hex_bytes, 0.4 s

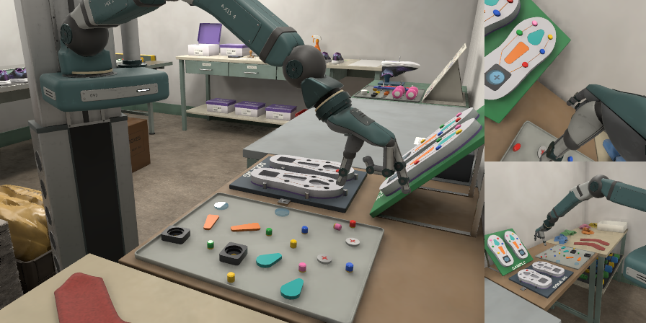R 230 273 651, 10 99 -7, 81 -12 -58, 69, tips 15 -10 124, 15 104 124, 7 43 74. Camera 388, 0 34 94, 100 0 0

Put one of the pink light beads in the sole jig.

8007CA9B0800800800492800800800800800800800800800
